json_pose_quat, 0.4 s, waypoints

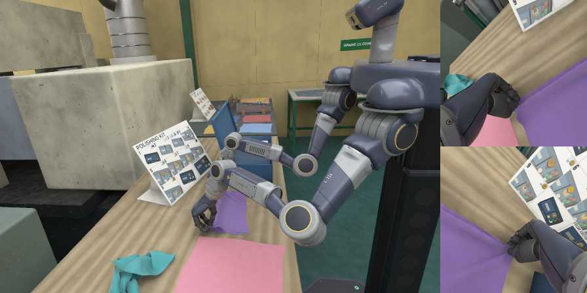R 573 -122 23, -20 0 -98, 98 0 -20, 0, tips 14 39 124, 22 53 126, 2 52 126, -13 51 122, -29 55 110. L 572 121 23, -20 0 -98, -98 -1 20, 0, tips 14 -44 121, 22 -50 125, 2 -52 126, -12 -52 122, -29 -54 110. Base. Camera 363 849 603, 18 -92 -35, -98 -17 -8
{"right": {"position": [0.573, -0.122, 0.023], "rotation": [0.074, -0.702, -0.705, 0.070], "gripper": 0.000, "thumb": [0.014, 0.039, 0.124], "index": [0.022, 0.053, 0.126], "middle": [0.002, 0.052, 0.126], "ring": [-0.013, 0.051, 0.122], "little": [-0.029, 0.055, 0.110]}, "left": {"position": [0.572, 0.121, 0.023], "rotation": [0.073, 0.707, -0.700, -0.072], "gripper": 0.000, "thumb": [0.014, -0.044, 0.121], "index": [0.022, -0.050, 0.125], "middle": [0.002, -0.052, 0.126], "ring": [-0.012, -0.052, 0.122], "little": [-0.029, -0.054, 0.110]}, "base": [0.000, 0.000, 0.000]}

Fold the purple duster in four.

{"right": {"position": [0.573, -0.122, 0.022], "rotation": [0.074, -0.702, -0.704, 0.072], "gripper": 0.044, "thumb": [0.015, 0.018, 0.124], "index": [0.021, 0.076, 0.125], "middle": [0.004, 0.076, 0.125], "ring": [-0.012, 0.075, 0.122], "little": [-0.028, 0.077, 0.109]}, "left": {"position": [0.572, 0.122, 0.022], "rotation": [0.072, 0.708, -0.699, -0.073], "gripper": 0.044, "thumb": [0.015, -0.017, 0.124], "index": [0.021, -0.076, 0.125], "middle": [0.005, -0.076, 0.125], "ring": [-0.012, -0.076, 0.121], "little": [-0.028, -0.076, 0.109]}}
